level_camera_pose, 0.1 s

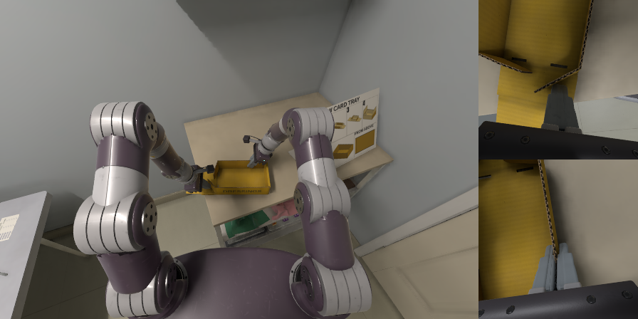R 54 700 526, -41 91 4, -1 -5 100, 6. L -138 696 406, 34 92 22, 0 23 -97, 0. Base. Camera 737, 0 79 62, 100 0 0
R514675381459591504499495600006 L466674351534592522500523403000 B500500500

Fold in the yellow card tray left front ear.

R513675381459591505499494600000 L473674355532592521500522403000
